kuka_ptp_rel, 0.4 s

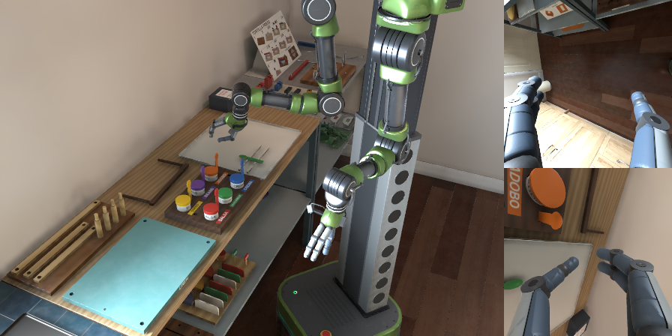R joints 26 -17 117 -9 -96 3, 398 -421 174, 55 -45 -70, 66 -28 70, 26, tips 0 -22 145, 12 20 147, -12 21 146. L joints 26 -17 121 5 -109 6, 386 358 178, 50 24 -83, -69 -46 -55, 126, tips 0 75 145, 12 -74 147, -12 -74 147. Torso joints 828. Base. Camera 1089 1359 1305, -36 -75 -56, -90 43 0

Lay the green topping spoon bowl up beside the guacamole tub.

R: PTP_REL {A1 7.38, A2 -1.66, A3 3.73, A4 9.52, A5 -2.52, A6 16.27}
R: GRIP(25.8)
L: PTP_REL {A1 -0.05, A2 0.02, A3 -0.02, A4 -0.01, A5 0.00, A6 0.05}
